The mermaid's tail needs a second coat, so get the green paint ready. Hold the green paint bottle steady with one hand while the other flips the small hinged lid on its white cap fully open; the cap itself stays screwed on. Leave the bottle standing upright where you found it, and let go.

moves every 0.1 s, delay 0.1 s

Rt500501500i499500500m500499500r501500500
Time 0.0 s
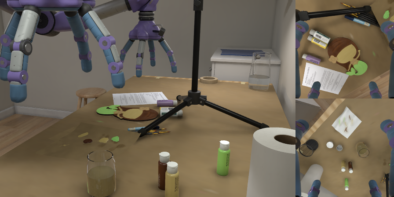C516 R459526378500600500525500597196t500390679i609500679m500609679r391500679 L497553540500600500475500403195t500610679i610500679m500390679r390500679

R505501501503500499500t500512500i488500500m500488500r512500500
R513503503507499497500
R522507506514499494500t500510499i489500499m500489499r511500499
R530511510520499490500t500506499i490500499m500490499r510500499
R534514512524499486500t500505500i489500500m500489500r511500500
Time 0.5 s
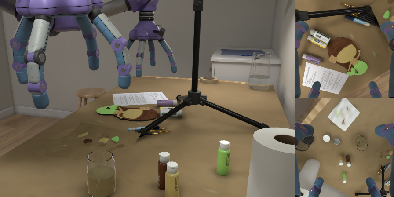C516 R465528381506599514524485596172t500404679i595500679m500595679r405500679 L497553540500600500475500403195t500610679i610500679m500390679r390500679

R535516513526499483500t500505500i488500500m500488500r512500500
R532516513526500480500t500507500i487500500m500487500r513500500
R528516512524501479500t500508500i488500500m500488500r512500500
R524514511521502480500t500509500i488500500m500488500r512500500
R520511508516503483500t500509500i488500500m500488500r512500500
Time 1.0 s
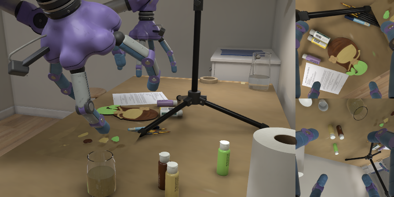C516 R482535388534578552511442581143t500415679i577500679m500577679r423500679 L497553540500600500475500403195t500610679i610500679m500390679r390500679

R515509507512504485500t500509500i488500500m500488500r512500500
R512507506510504487500t500510500i488500500m500488500r512500500
R511506506509504489500t500510500i488500500m500488500r512500500
R511505506508504490500t500511500i490500500m500490500r510500500
R509505506508505490500t500512500i495500500m500495500r505500500
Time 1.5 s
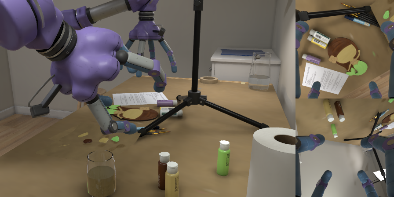C516 R489538392553557563500426568109t500430679i558500679m500558679r442500679 L497553540500600500475500403195t500610679i610500679m500390679r390500679

R509505505507505490500t500512500i497500500m500497500r503500500
R509505504507506489500t500502500i496500500m500496500r504500500
R511505505508507488500t500510497i481500495m500481495r519500495
R513506506508510487500t500502499i497500499m500497499r503500499
R515505509508513485500t500514498i486500496m500486496r514500496
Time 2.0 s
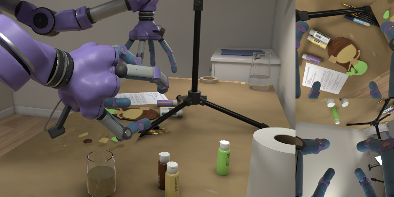C516 R495540394569537563491419558080t500445677i545500677m500545677r455500677 L497553540500600500475500403195t500610679i610500679m500390679r390500679

R517505510508516483500t500500502i510500503m500510503r490500503
R519505510508519484500
R520505510507521486500
R518505511506520490500
R517505511504519494500
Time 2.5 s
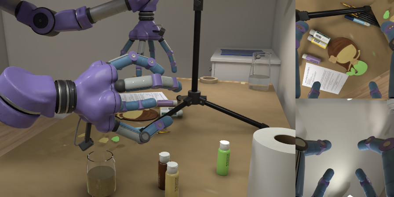C516 R505541398591509541485416552087t500446679i553500679m500553679r447500679 L497553540500600500475500403195t500610679i610500679m500390679r390500679

R516503510502517497500
R513504510501514500500
R512504510501512502500
R514506513501512505500
R516506516500512507500
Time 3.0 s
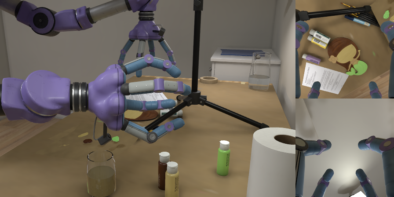C516 R512544402598507516497414551088t500446679i554500679m500554679r446500679 L497553540500600500475500403195t500610679i610500679m500390679r390500679

R519509520498511511500
R521512523497509515500
R524515528497506519500
R526516530497502521500
R529519532496498524500
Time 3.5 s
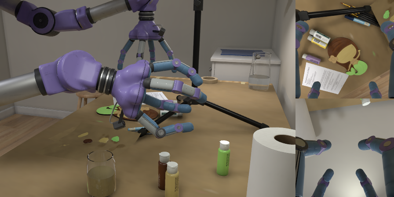C516 R523551413595531501525419553088t500446679i554500679m500554679r446500679 L497553540500600500475500403195t500610679i610500679m500390679r390500679

R531522532496495526500
R530523530497494526500
R529523526498493526500
R526522522500493525500
R522521520502494523500
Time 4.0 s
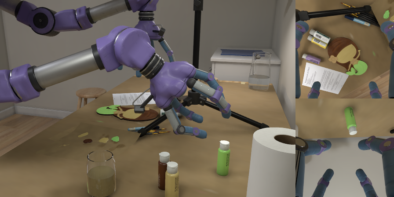C516 R538564428573568508551439560088t500446679i554500679m500554679r446500679 L497553540500600500475500403195t500610679i610500679m500390679r390500679

R514519516502496520500
R509514512502498515500
R504508507501499509500
R501503502
R500501500500500501500
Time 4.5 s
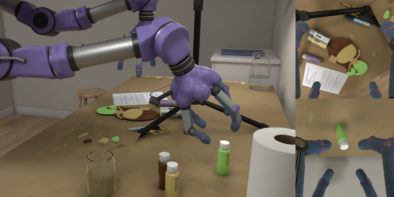C516 R544572435551585514562452562088t500446679i554500679m500554679r446500679 L497553540500600500475500403195t500610679i610500679m500390679r390500679

hold
hold
R506507502500500499500t500505500i494500500m500494500r506500500
R512517504500499498500
R514529505501499498500t500505500i494500500m500494500r506500500
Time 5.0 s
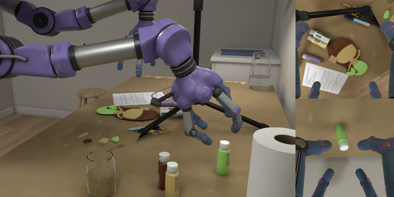C516 R545574435552584514562452562083t500449679i551500679m500551679r449500679 L497553540500600500475500403195t500610679i610500679m500390679r390500679

R512537504501499498500t500505500i494500500m500494500r506500500
R508541502t500505500i494500500m500494500r506500500
R504541501t500505500i494500500m500494500r506500500
R501533500t500505500i494500500m500494500r506500500
R500523500t500505500i494500500m500494500r506500500
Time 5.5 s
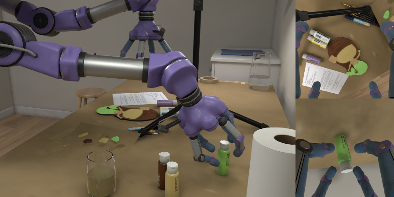C516 R550593437553584516560450562066t500457679i542500679m500542679r458500679 L497553540500600500475500403195t500610679i610500679m500390679r390500679

R500512500t500505500i494500500m500494500r506500500
R500504500t500505500i494500500m500494500r506500500
Rt500505500i494500500m500494500r506500500
Rt500505500i494500500m500494500r506500500
Rt500505500i494500499m500494499r506500499
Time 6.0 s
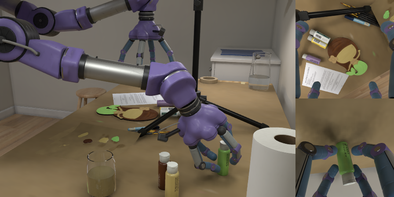C516 R550597437553583516560450562049t500465679i533500679m500533679r467500679 L497553540500600500475500403195t500610679i610500679m500390679r390500679

Rt500505500i494500499m500494499r506500499 Lt500514493i497500500m500503500r503500500
Rt500505500i494500500m500494500r506500500 Lt500515492i481500506m500519506r519500506
Rt500505500i495500500m500495500r505500500 Li481500505m500519505r519500505
Rt500503500i495500500m500500499r505500500 Li481500504m500519504r519500504
Rt500500499i494500500m500500499r500500499 Li481500503m500519503r519500503
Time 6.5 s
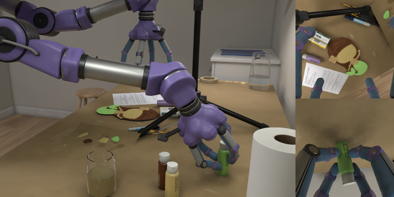C516 R550597437553583516560450562037t500471680i525500679m500528680r474500680 L497553540500600500475500403195t500624671i593500684m500407684r407500684

Rt500509496i489500494m500486494r512500494 Li481500502m500519502r519500502
Rt500520489i473500483m500469483r529500483 Li483500502m500517502r517500502
Rt500523487i469500479m500466480r534500479 Li484500501m500516501r516500501
Rt500522488m499469482 Lt500501500i485500501m500515501r515500501
Ri471500481m498471483r532501480 Lt500503499i485500500m500515500r515500500
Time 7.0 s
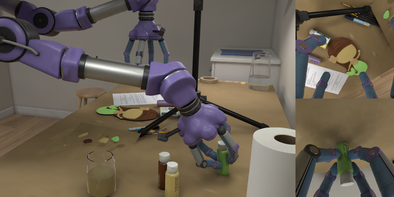C516 R550597437553583516560450562030t500474678i522500678m501523678r476499678 L497553540500600500475500403172t500625671i567500686m500433686r433500686

Lt500504499i486500500m500514500r514500500
Ri471499481m497471483 Lt500504498i486500499m500514499r514500499
Lt500503499i486500499m500514499r514500499
Lt500502499i486500499m500514499r514500499
R500494501 L500503499497498500500i487500498m500513498r513500498
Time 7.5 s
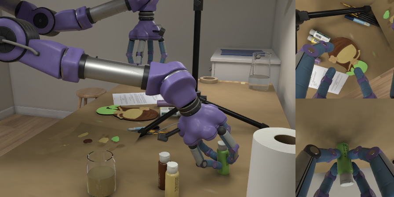C516 R550597437553583516560450562029t500474678i522500678m501523678r476499678 L497553540500600500475500403156t500631669i545500686m500455686r455500686

R499485503 L500507497493494500500i486500497m500514497r514500497
R494475509500499501500 L499513496489490501500t500501500i486500497m500514497r514500497
R488470517499499502500t500523487i468499479m496469481r536502477 L498517494486488502500i487500497m500513497r513500497
R483468525499499503500t500525484i464499474m495466477r541502471 L497521494483485503500i488500497m500512497r512500497
R478468534499498504500t500528482i461499471m495463474r544502468 L497525493481482503500i488500496m500512496r512500496
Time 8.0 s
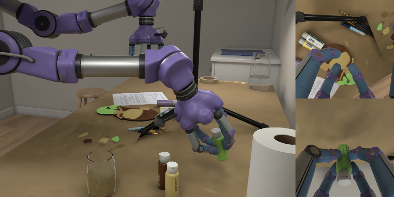C516 R546586442552584515561451563026t500476678i521500677m502522677r476499678 L496559537499599483490483402137t500632669i525500682m500475682r475500682

R474471540498497505500 L496526492479481504500
R471475544498497506500i462498471r544502467 L496526491479481505500
R470480545498498507500t500527483 L496523490479481505500
R469483546498498507500 L496520487478481506500
R470487545498497506500 L495518484478481506500
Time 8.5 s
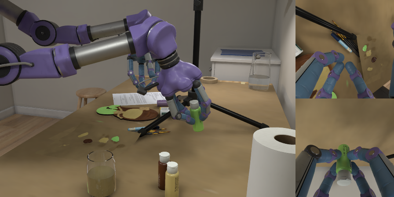C516 R532573463543589514562459566026t500476677i520501677m501521677r476499678 L494571531502587450524451416127t500632669i515500679m500485679r485500679

R471490543498497505500 L495517480478481507500
R475494536498498505500i462497471m494463474r544503467 L494520475478483507500
R482496529499499504500 L494525469479485506500
R489499518 L496525466484489504500
L502520464491493503500
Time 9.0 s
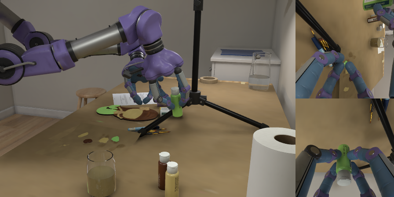C516 R520569481537592513563465569026t500476677i520500677m501522677r476499678 L492581518511564424553431450127t500632669i515500679m500485679r485500679

R498500502 L508512468496497501500
R500500500 L510507475
Ri462496472m493463475 L508502485
L504500493
hold
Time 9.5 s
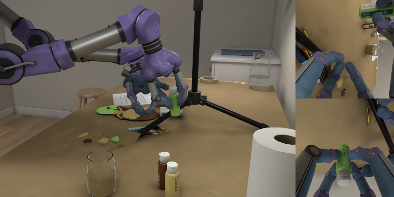C516 R519570483536592513563465569026t500476677i520500677m501522677r476499678 L495585505512559420556430456127t500632669i515500679m500485679r485500679

L500500500
hold
R500500500500499500500
R499499504499496500500 L500499501500501500500
R499498507499492499500 L501499503500503500500
R499497509499490499500i463496472m492464475r544504466 L503498503501505501500
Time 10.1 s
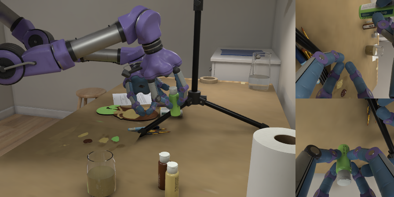C516 R519569483536592514561466571026t500476677i520500677m501521677r475499678 L495585505512560421556430456127t500632669i515500679m500485679r485500679

R500498507499491499500 L503499502501505501500
R500498505499495499500 L504499498501504500500
L503501496
R500500500500499500500 L504499494
L503499495
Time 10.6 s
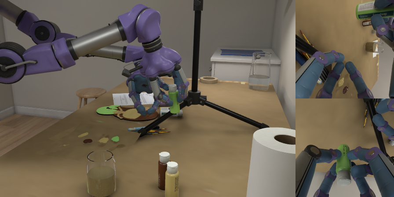C516 R519568486536592516552466578026t500476677i520500677m501522677r475499678 L497585505507560420553430452127t500632669i515500679m500485679r485500679

R500500500 L503497496t500502497
Ri464495473 L501496497t500506494
L500495497500499500500t500509492
Ri464495474r545505466 L499494496t500512491
L499493495500498500500t500510493
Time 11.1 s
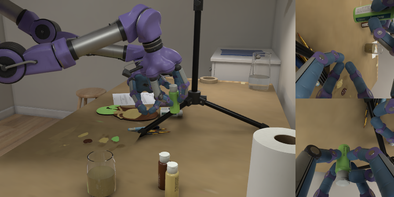C516 R519568486535592517551466579026t500476677i520500676m500522677r475499678 L497583503507560420553430452129t500634666i515500679m500485679r485500679

L500492493500497500500t500502500
L499494491500496500500t500495505
L502492489499495499500t500491507
Rt499527482i464495474m493464476r545505465 L505494488499494499500t500493505
L508496487499494499500t500495503
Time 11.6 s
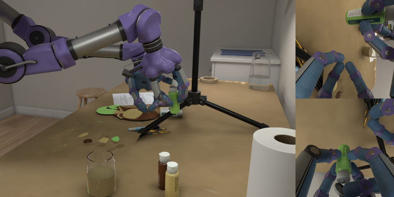C516 R519569486535592517551466579026t500476677i520500677m500522677r475499678 L498580499512560421556430456132t500637665i515500679m500485679r485500679

L510498486499495499500t500499501
L510500488499495500500t500499500
L509501492499496500500
Rt499527483i465494475 L507502494t500500499
L504502496t500502499
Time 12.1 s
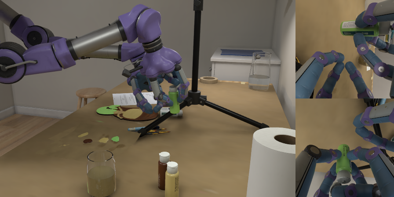C516 R519569486535592517552466579026t500477677i520500677m500522677r475499678 L502579493520558421559429462127t500632668i515500679m500485679r485500679

L502501498t500501500
L501500500
Rt499527483m492464475r546505464 Lt500499501
hold
hold
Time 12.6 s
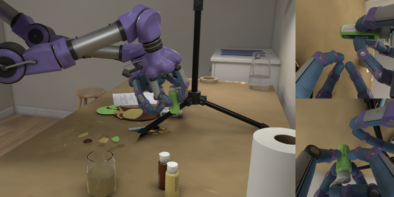C516 R519569486535592517552466579026t500477677i520500677m500522677r475500678 L503579492520558421559429462128t500633668i515500679m500485679r485500679

L498498502t500499500
L496495506
L488495514500502500500
L479497522501503500500
L473499532
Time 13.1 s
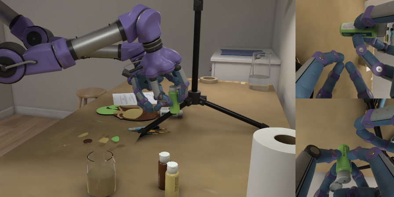C516 R519569486535592517551466579026t500477677i520500677m500522677r475500678 L501578495520558421559429462127t500631668i515500679m500485679r485500679

R500500499 L470499540
R505500491499501500500 L469500545499501501500
R511501482499503500500 L471499546
R517503470499504499500t499526483i466494476m492464476r546505463 L475498541
R521506462499505498500 L479497535
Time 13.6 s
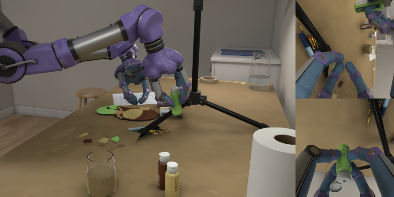C516 R521569482536592515553466578026t500477677i520500677m500522677r475500678 L487577515519559421558429461127t500631668i515500679m500485679r485500679

R525510455498507498500 L485497525
R527513453498508498500 L491497516
R527516452498508498500t499526483 L495499507
R526520453497508498500t499526483
R526524455497508498500t499526483
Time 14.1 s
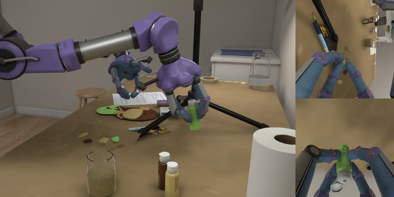C516 R533575460539592509561467572026t500477677i521500677m500522677r476500678 L480576527518559421558429461127t500631668i515500679m500485679r485500679

R524528458497508498500t499526483
R519532465498507498500t499526483r546504463
R514533474499505498500t499526483
R509529484t499526483
R505523493t499526483m492465476
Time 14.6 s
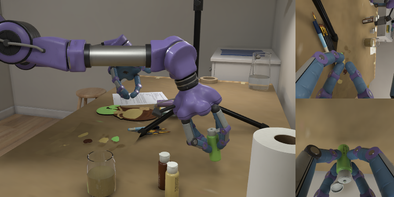C516 R544590440541591501569469565026t500477677i521500677m500522677r476500678 L480576527518559421558429460127t500631668i515500679m500485679r485500679

R502515499499500499500t499526483
R500508501t499526483
R500503501t499526483i466495476
Rt499526484
Rt499526484
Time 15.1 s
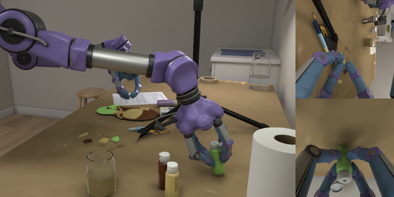C516 R545597438542591500569468565026t500477677i521500677m500522677r476500678 L480576527518559421558429460127t500631668i515500679m500485679r485500679

Rt499526483
Rt499526483m491465476
Rt499514493i482497490m496481490r526502485
Rt500500501i499500500m500499500r501500500
Rt500498500i502500500m500502500r498500500
Rt500496499i503500499m499504499r496500499
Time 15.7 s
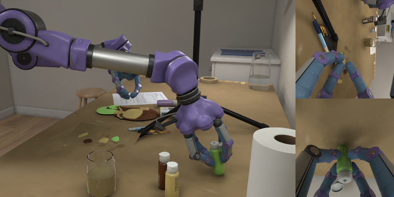C516 R545597438542591500569468565028t500475678i522500678m501523678r475500679 L480576527518559421558429460127t500631668i515500679m500485679r485500679

Rt500489499i513500499m499512499r490500499
R500501500t500482500i521500500m499520500r483500499
Rt500488501i517500501m499516501r486500500
Ri509500502m500508502r493500501
Rt500499501m500502501
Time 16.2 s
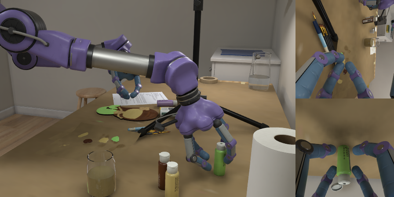C516 R545597438542591500569468565063t500459678i540500677m500541678r459500678 L480576527518559421558429460127t500631668i515500679m500485679r485500679

hold
hold
hold
R499498500t500488500i512500500m500512500r488500500
R496494499t500478500i522500500m500522500r478500500
